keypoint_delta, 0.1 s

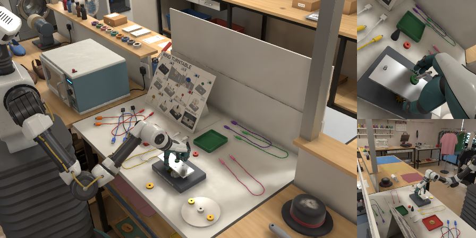R -57 1021 1225, 0 100 0, 78 0 62, 72, tips 15 3 124, 24 90 125, 6 90 125, -10 41 61, -22 40 55. Camera 1955, -2 55 83, 100 5 0

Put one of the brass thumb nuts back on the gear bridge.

R500486500520499516481499485t500513500i500488500m500488500r500499505l500499504
